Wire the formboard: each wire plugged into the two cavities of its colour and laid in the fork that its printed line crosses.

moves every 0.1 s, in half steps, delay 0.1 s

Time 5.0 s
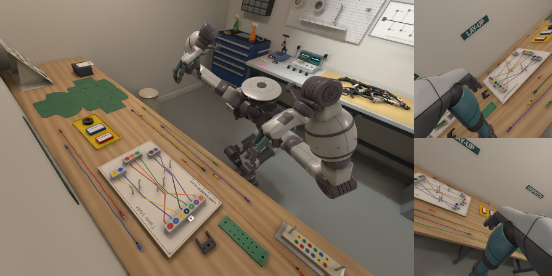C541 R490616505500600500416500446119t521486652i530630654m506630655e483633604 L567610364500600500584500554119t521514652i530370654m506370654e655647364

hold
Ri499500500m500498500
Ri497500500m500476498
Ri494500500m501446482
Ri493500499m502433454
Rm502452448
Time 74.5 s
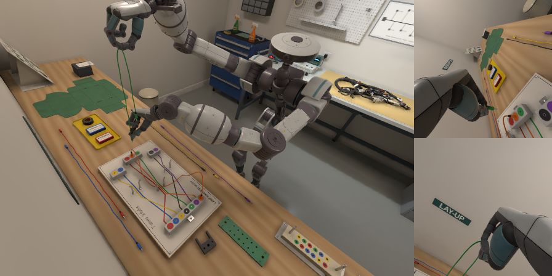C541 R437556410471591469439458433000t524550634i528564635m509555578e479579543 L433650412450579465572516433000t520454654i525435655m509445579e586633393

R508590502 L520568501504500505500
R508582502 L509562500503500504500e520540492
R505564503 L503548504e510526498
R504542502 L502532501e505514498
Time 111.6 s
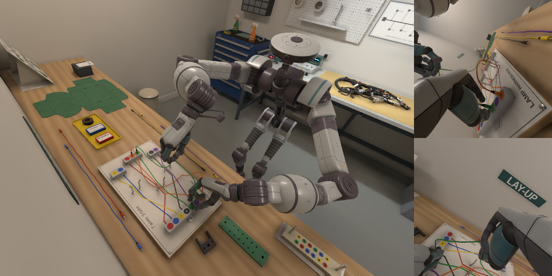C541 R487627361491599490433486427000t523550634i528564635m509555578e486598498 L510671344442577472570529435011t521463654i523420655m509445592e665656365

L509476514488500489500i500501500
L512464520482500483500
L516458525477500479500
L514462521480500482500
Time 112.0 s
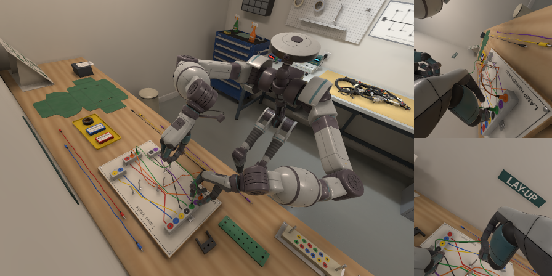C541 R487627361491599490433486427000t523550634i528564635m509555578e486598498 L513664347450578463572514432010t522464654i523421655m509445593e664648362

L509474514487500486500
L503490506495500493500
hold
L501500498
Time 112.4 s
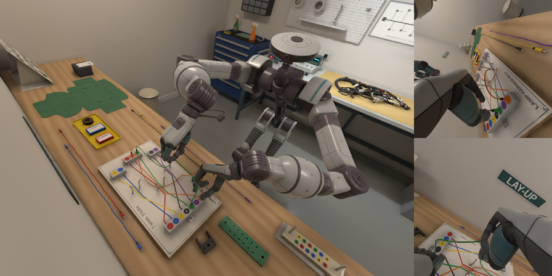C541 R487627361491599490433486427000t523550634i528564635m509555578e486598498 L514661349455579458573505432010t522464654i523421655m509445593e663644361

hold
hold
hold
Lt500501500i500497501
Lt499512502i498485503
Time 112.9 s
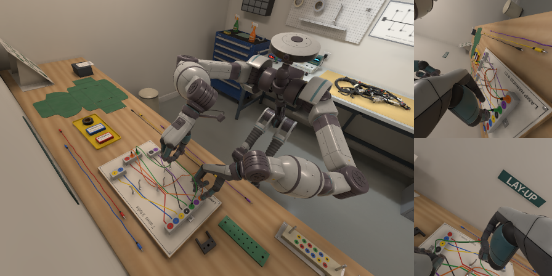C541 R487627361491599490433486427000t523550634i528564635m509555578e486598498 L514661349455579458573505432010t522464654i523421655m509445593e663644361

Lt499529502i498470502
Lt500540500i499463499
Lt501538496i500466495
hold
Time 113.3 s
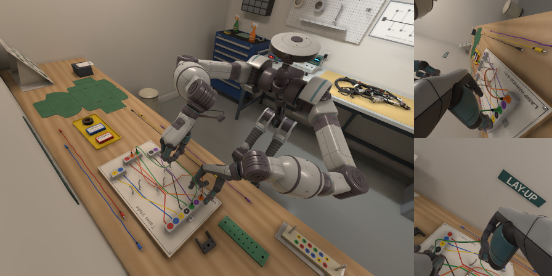C541 R487627361491599490433486427000t523550634i528564635m509555578e486598498 L514661349455579458573505432061t521497656i521385657m509445593e663644361

Li500490497
hold
hold
Lt500501500
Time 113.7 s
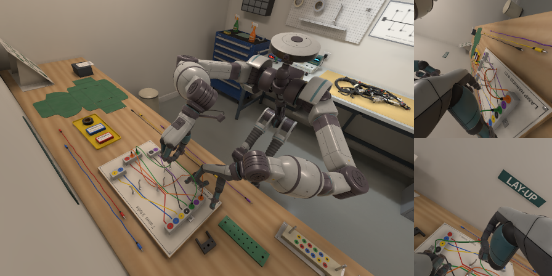C541 R487627361491599490433486427000t523550634i528564635m509555578e486598498 L514661349455579458573505432085t522514652i521371653m509445593e663644361

hold
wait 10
L500502500t500493502i500509502
L498504499t500490502i500512502
Lt500487501i500514501
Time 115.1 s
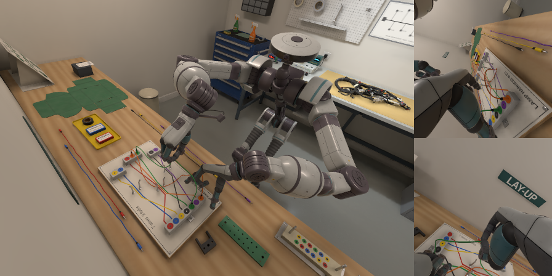C541 R487627361491599490433486427000t523550634i528564635m509555578e486598498 L514661349455579458573505432080t522511653i521376654m509445593e663644361

L496504498t500488500i500511500
Lt500491499i500510500
L498504499t500491500i500510499
L499502497t499491500i500511493
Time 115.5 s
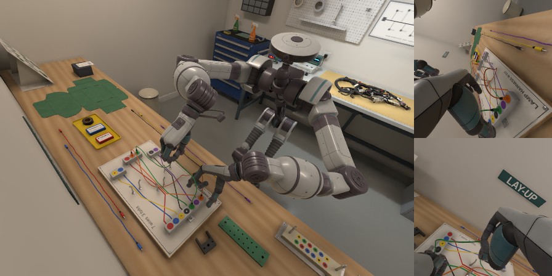C541 R487627361491599490433486427000t523550634i528564635m509555578e486598498 L514662348455579458573505432057t522496653i521391654m509445593e663645361

L499504497t500491496i502511487
Lt501489488i503509483
L498504499t502490485i502508488
L496502498t502494487i502509494
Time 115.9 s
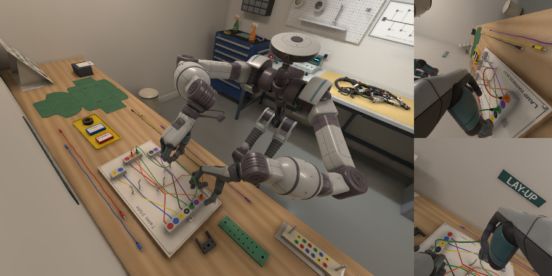C541 R487627361491599490433486427000t523550634i528564635m509555578e486598498 L514662348455579458573505432036t522482646i524406639m509445593e663645361

L496504498t501494490i501510498
Lt501492494i501506499
L498504499t500490497i501505500
Lt500491499i500504500
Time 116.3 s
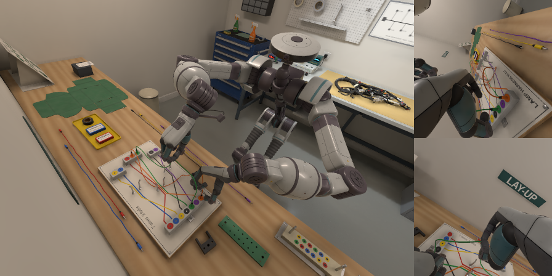C541 R487627361491599490433486427000t523550634i528564635m509555578e486598498 L513663348455579458573505432022t524473634i526416635m509445593e662645361

L498504499t500494500i500504500
L498502499t500499500
L496504498t500499500i500501500
L495506497t500498500
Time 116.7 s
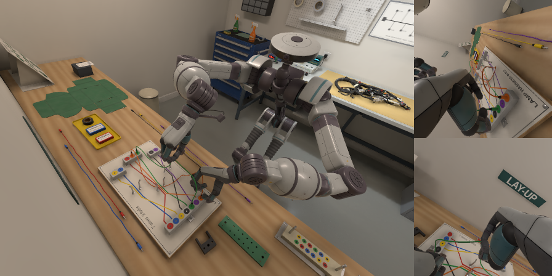C541 R487627361491599490433486427000t523550634i528564635m509555578e486598498 L513663347455579458573505432014t524467633i526420635m509445593e662645361

L494510494t501500500
L492512494t501497499i501504499m500500498
L490516493t500499500i500500501m499500500
L489518492t500498499i500502499
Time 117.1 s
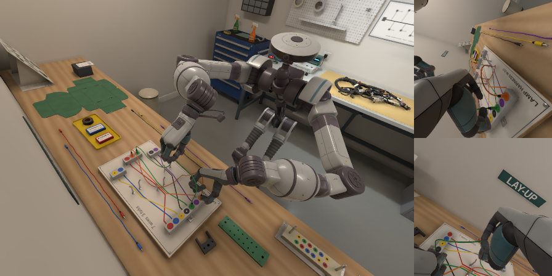C541 R487627361491599490433486427000t523550634i528564635m509555578e486598498 L511665346455579458573505432011t525465633i526422635m509445592e660647362

L490520490t499499500i499498500m500500501
L490518490e493500501
L488518489
L490516490
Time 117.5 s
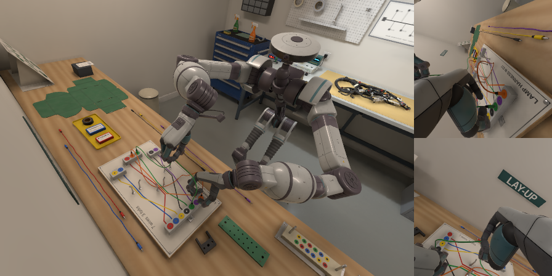C541 R487627361491599490433486427000t523550634i528564635m509555578e486598498 L509669344455579458573505432010t524463633i526421635m509445593e658647362

L490518493
L492512494
L495508497
hold
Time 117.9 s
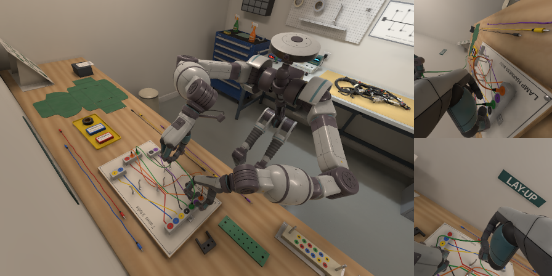C541 R487627361491599490433486427000t523550634i528564635m509555578e486598498 L507672343455579458573505432010t524463633i526420635m509445593e657649363

hold
Lt500499500i500501500
Lt500495500i500504500
L498500499
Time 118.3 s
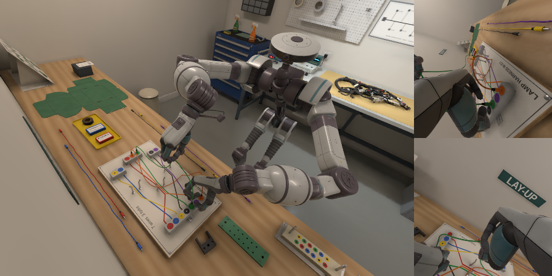C541 R487627361491599490433486427000t523550634i528564635m509555578e486598498 L507673343455579458573505432008t524462633i526422635m509445593e657649363

Li500504500
Lt500498500i500504500
Lt500498500i500504500
Lt500498500i500505500
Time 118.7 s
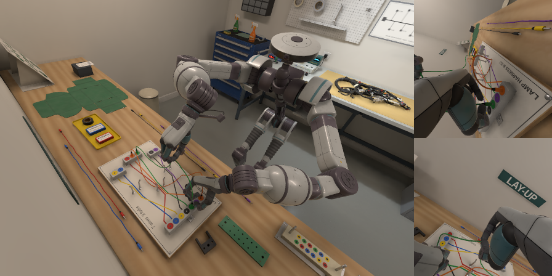C541 R487627361491599490433486427000t523550634i528564635m509555578e486598498 L507673343455579458573505432001t524458633i527427635m509445593e657649363

Lt500497500i500505500
Lt500496500i500505500
Lt500496500i500505500
Lt500496500i500505500
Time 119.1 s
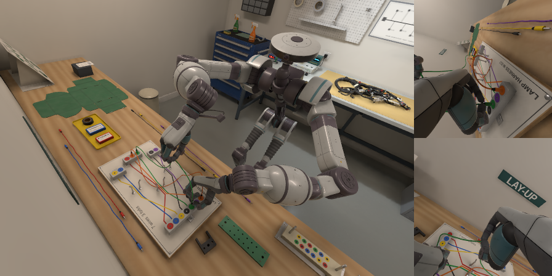C541 R487627361491599490433486427000t523550634i528564635m509555578e486598498 L507673343455579458573505432000t524454633i527432635m509445593e657649363

Lt500496500i501500500
Lt501497499i501504498
Lt502489494i503512493m500500497
Lt503482489i504520487m500501496
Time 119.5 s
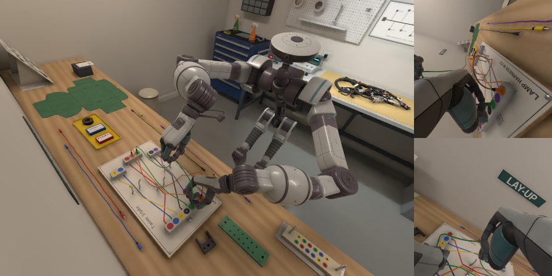C541 R487627361491599490433486427000t523550634i528564635m509555578e486598498 L507672343455579458573505432000t524452634i529433636m509445592e657649363

Lt503479487i503522485
Lt504478486i501522485m500500496
Lt504481489i503517489m500500496
Lm500500496
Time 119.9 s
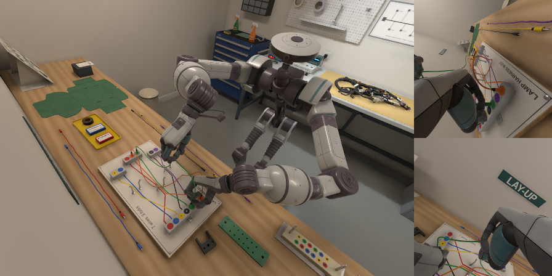C541 R487627361491599490433486427000t523550634i528564635m509555578e486598498 L507673343455579458573505432000t523450632i528437634m509446587e657649363

L498502499i504518488m500500496
L499508497t505480488m500500496
L499512497t505479488i504519487m500500496
L497518496m500500497
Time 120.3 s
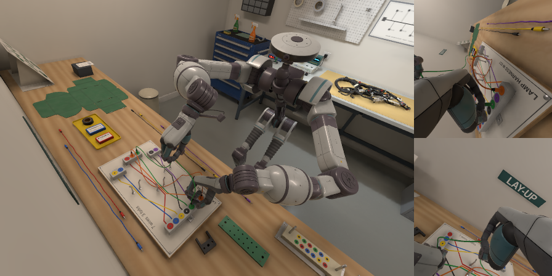C541 R487627361491599490433486427000t523550634i528564635m509555578e486598498 L507673343455579458573505432000t523450632i528437634m509446582e657649363

L497518496m500499497
L498520495
L497522494m500499498
L497524494m500499499
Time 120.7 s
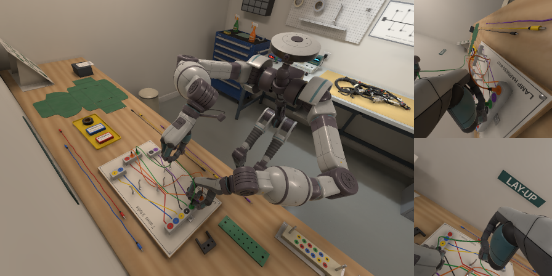C541 R487627361491599490433486427000t523550634i528564635m509555578e486598498 L508675343454578458573506432000t523450632i529437634m509445579e658650363

L495528493m500499500
L496532491
L493526492
hold
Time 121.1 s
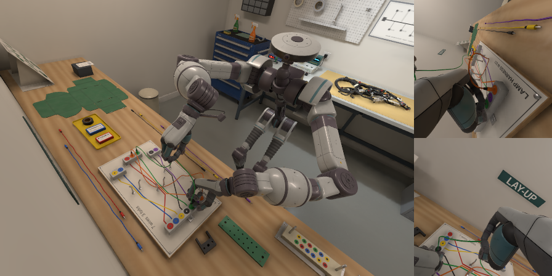C541 R487627361491599490433486427000t523550634i528564635m509555578e486598498 L508678343455579458573506432000t523450632i529437634m509444579e658652364

hold
hold
hold
hold
hold
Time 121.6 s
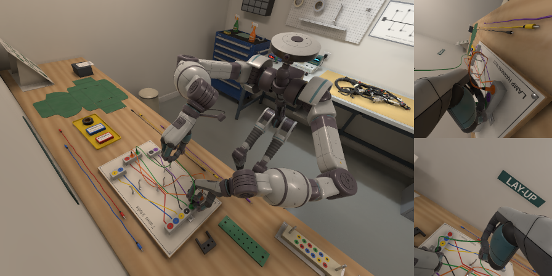C541 R487627361491599490433486427000t523550634i528564635m509555578e486598498 L508679343455579458573505432000t522450632i529438634m509444579e658652364

L493496492t505481489i503516489
L493486492t503492495i501505495m500501505
L494476494t502507500i498490500m500502510
L496472495t502513501i498483501m500500509
L497478496i497484503m500499508
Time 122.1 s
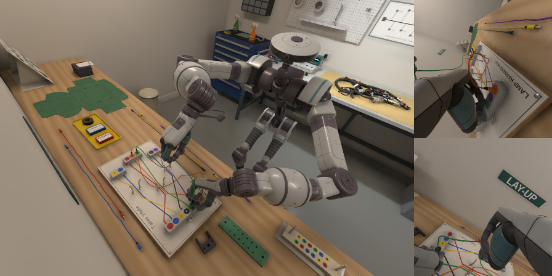C541 R487627361491599490433486427000t523550634i528564635m509555578e486598498 L508676342455579458573505432000t523453631i528434632m509446586e658650363

L498484499i498487503m500501504
L502480505505500496500i499495501m500501504
L507472508510500490500i500499500e490472493
L513460514515500485500i500502500
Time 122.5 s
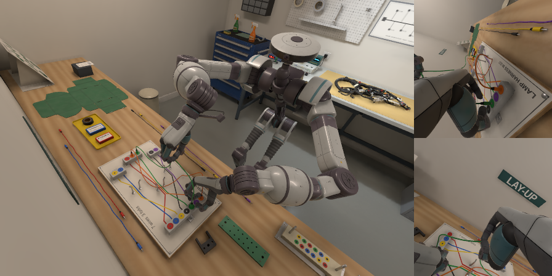C541 R487627361491599490433486427000t524550634i528564635m509555578e486598498 L508671343456580460573505432010t524463633i526418635m509446592e656647362

L516454517519500481500
L512460516517502484500
L509472509513502489500
hold
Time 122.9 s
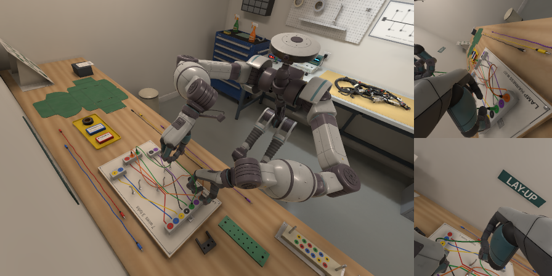C541 R487627361491599490433486427000t524550634i528564635m509555578e486598498 L511664346465589469573505432010t524463633i526420635m509446593e653641361

hold
L499500502
hold
hold
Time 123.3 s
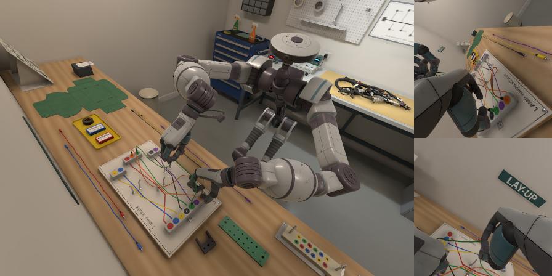C541 R487627361491599490433486427000t523550634i528564635m509555578e486598498 L512663347467590471573505432010t524463633i526420635m509446593e652641361

L500500500
L499504497
L496508495
L492514494
L489520492
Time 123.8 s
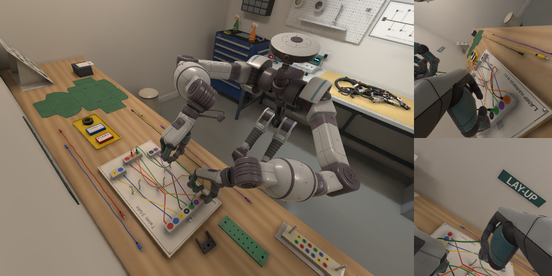C541 R487627361491599490433486427000t524550634i528564635m509555578e486598498 L511664346467590471573505432010t524463633i526420635m509446593e652641362

L488524489
L490524490
L490522493
L490518493
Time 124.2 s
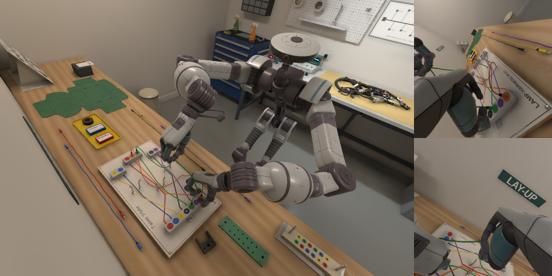C541 R487627361491599490433486427000t524550634i528564635m509555578e486598498 L509668344467590471573505432010t524463633i526420635m509446593e649644362

L492516494
L492512494
L494510494
L496508495
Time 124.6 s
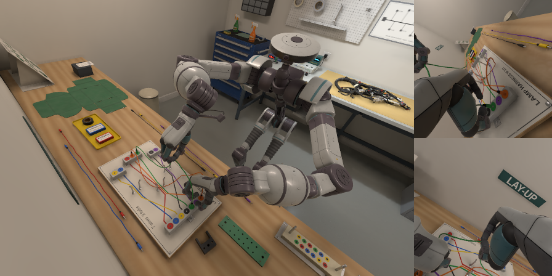C541 R487627361491599490433486427000t523550634i528564635m509555578e486598498 L507671343467590471573505432010t524463633i526420635m509446593e648645363

hold
hold
L500500500i500502500
Lt500496500i501505500
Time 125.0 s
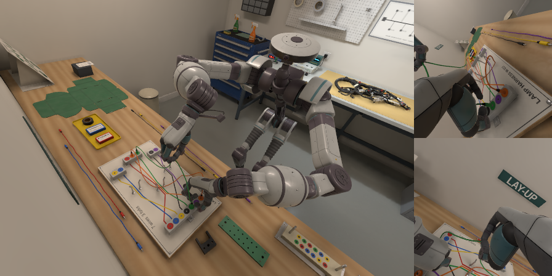C541 R487627361491599490433486427000t523550634i528564635m509555578e486598498 L507672342467590471573505432010t524463633i526421635m509446593e647645363

Li501505500
Li501505500
Lt500497500i501505500
Li500505500
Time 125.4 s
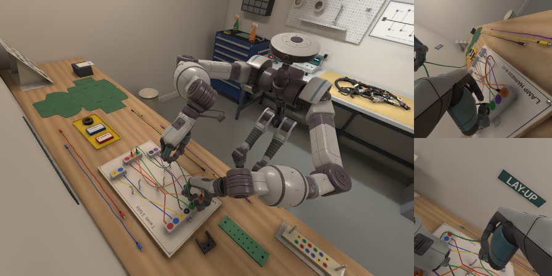C541 R487627361491599490433486427000t523550634i528564635m509555578e486598498 L507672342467590471573505432003t524459633i527427636m509446593e647645363

Lt500497500i500505500
Lt499496500i500505500
Lt500496500i501505500
Lt500496500i501505499
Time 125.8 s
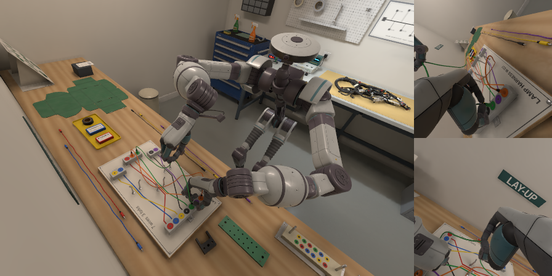C541 R487627361491599490433486427000t524550634i528564635m509555578e486598498 L507672343467590471573505432000t524455633i527433636m509446593e647645363

Lt500496500i500500499
Lt500495500i500499500
Lt501497498i501504498m500500499
Lt502490494i503513493m500500497
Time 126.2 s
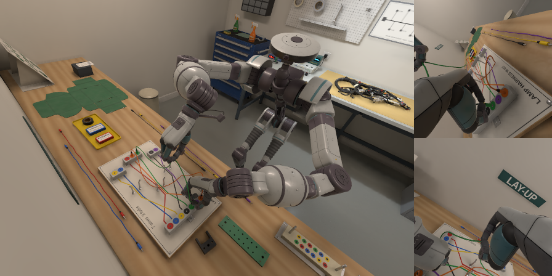C541 R487627361491599490433486427000t524550634i528564635m509555578e486598498 L507672343467590471573505432000t524452634i528432636m509446593e647645363

Lt503482488i504521487m500501496
Lt504479487i502522485m500500496
Lt504478487i499519487m500500496
L498502499t505484491i502515490m500500496
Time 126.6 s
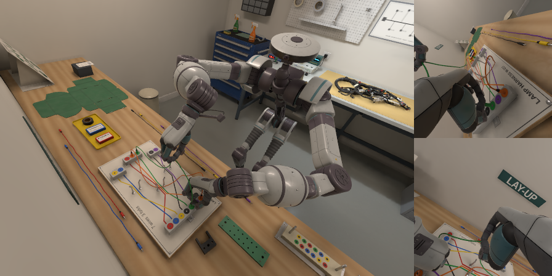C541 R487627361491599490433486427000t524550634i528564635m509555578e486598498 L507672343467590471573505432000t522450632i529438634m509446588e648645363

L498508499t505486493i503513492m500500496e498496499
L499514497i503513492m500500496
L500520496t504489495i502511494m500500496
L500524496t504491496i502508495m500499498
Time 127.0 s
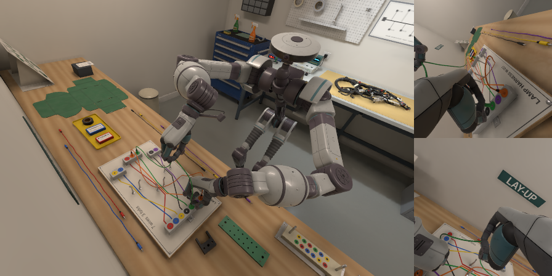C541 R487627361491599490433486427000t524550634i528564635m509555578e486598498 L507673343466590471573505432000t522450632i528438634m509446583e648645363

L498522495m500499500
L497522494i502509495m500500502
L497524494t504490496
L497530494t504489496i502510495
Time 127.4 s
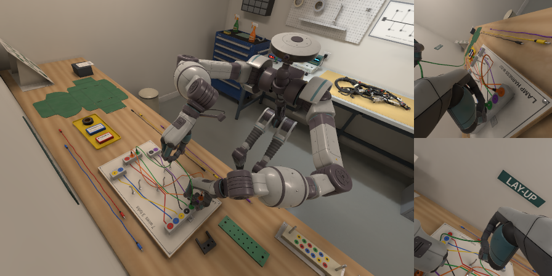C541 R487627361491599490433486427000t524550634i528564635m509555578e486598498 L507675343466589471573506432000t521451632i528438633m509446584e648646363

L498534492t504489495
L498538492t504488495i502511494
Lm500500499
Lt505487495i502510495
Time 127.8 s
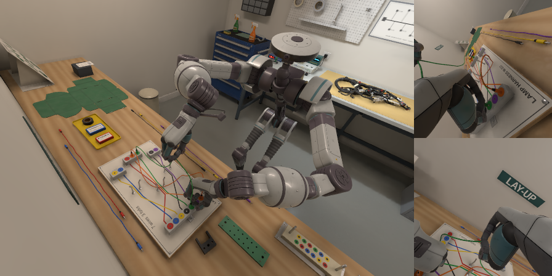C541 R487627362491599490433486427000t524550634i528564635m509555578e486598498 L508678343466590471573505432000t522451632i529438634m509446584e649647364

Li502511493
Lt504487494i502512493
Lt505486494
Lt505486493i503513492
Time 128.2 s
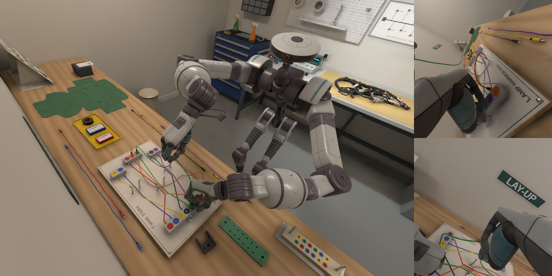C541 R487627361491599490433486427000t524550634i528564635m509555578e486598498 L508679343466590471573505432000t521451632i529438634m509446583e649648364

L491504491t504487494i502511493
L491494491t503496497i500501497m500500504
L493484492t503508501i498488501m500500508
L495476493t502513503i497482502
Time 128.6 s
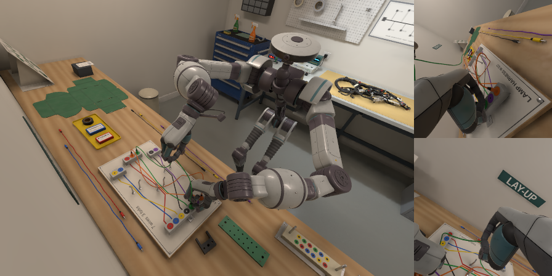C541 R487627361491599490433486427000t524550634i528564635m509555578e486598498 L508677343466590471573505432000t522452631i528436632m509446587e649647363

L496476495t502512503i497482503
L497482496t500506501i497484504m499499504
L503480504504500497500i499494501m499500503
L513464514505500496500i500501500e504474493
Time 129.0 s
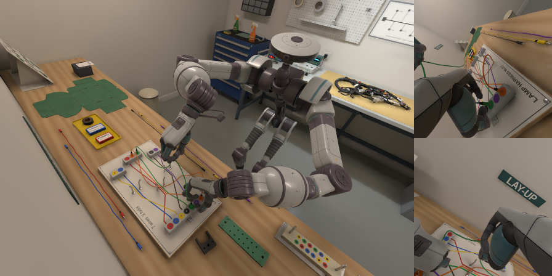C541 R486627361491599490433486427000t524550634i528564635m509555578e486598498 L508673343467590472573505432012t524463634i525416636m508445593e648645363

L518448521506500494500
L520448522508500493500i500503500
L514466516
L506484506504500497500i500501500
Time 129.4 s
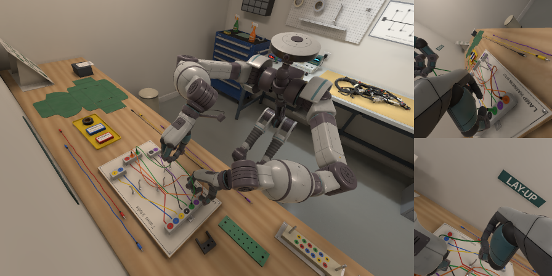C541 R487627361491599490433486427000t524550634i528564635m509555578e486598498 L511663347470592475573505432010t524463634i526420636m508446593e650640362

L502498501
hold
hold
hold
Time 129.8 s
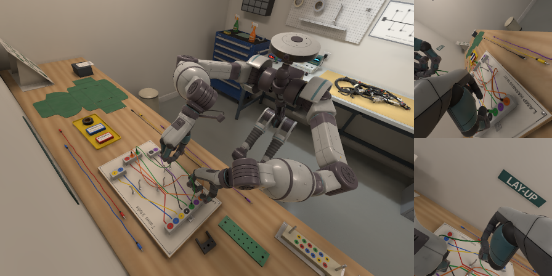C541 R487627361491599490433486427000t524550634i528564635m509555578e486598498 L512663347471593476573506432010t524463634i526420636m508446593e649640362

L496506498
L494512494
L490520493
L487522491
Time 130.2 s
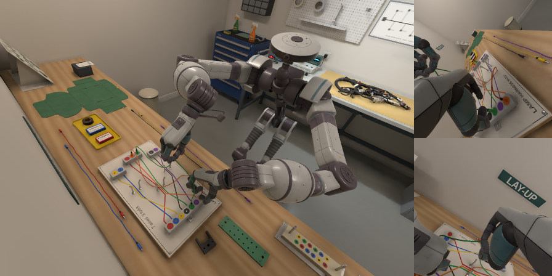C541 R487627361491599490433486427000t524550634i528564635m509555578e486598498 L511665346471593476573506432010t524463634i526420636m508446593e648641362

L488524489
L490520490
L491518491
L491516491
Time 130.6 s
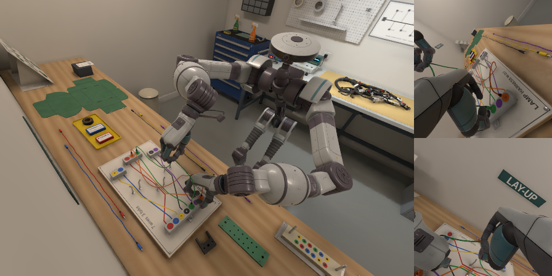C541 R487627361491599490433486427000t524550634i528564635m509555578e486598498 L508670344471593476573506432010t524463634i526420636m508446593e646642363

L492514494
L493512496
L496510495
L497508496
